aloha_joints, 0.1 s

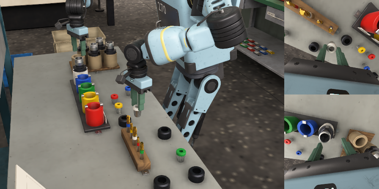R joints 103 27 -106 93 -89 75 -137, 477 -120 166, 1 0 -100, 39 -92 0, 63. L joints 107 73 -120 121 -102 68 -113, 343 366 118, 0 0 -100, 30 -95 0, 31. Torso joints 505. Base. Camera 652 1359 727, -27 -83 -48, -95 31 0
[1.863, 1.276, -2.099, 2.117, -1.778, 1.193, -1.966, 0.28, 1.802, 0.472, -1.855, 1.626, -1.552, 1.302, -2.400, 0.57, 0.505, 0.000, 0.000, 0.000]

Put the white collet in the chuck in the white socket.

[1.848, 1.141, -2.048, 2.151, -1.758, 1.217, -1.841, 0.20, 1.816, 0.569, -1.860, 1.700, -1.562, 1.306, -2.387, 0.57, 0.505, 0.000, 0.000, 0.000]
